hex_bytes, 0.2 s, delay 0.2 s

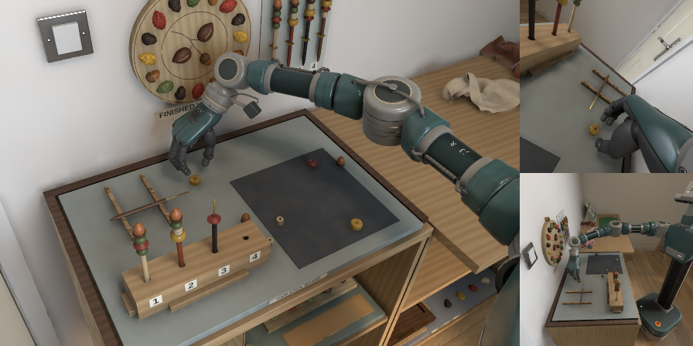R -103 722 820, 0 100 0, -85 0 -52, 31, tips 15 24 125, 24 69 125, 6 70 125, -10 40 66, -21 39 59. Base. Camera 785, 3 67 74, 100 -5 0

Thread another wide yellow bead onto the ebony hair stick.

80280C8A4800800800BA08008417FE8007DC8007FF7E0800800800800800800800800800800
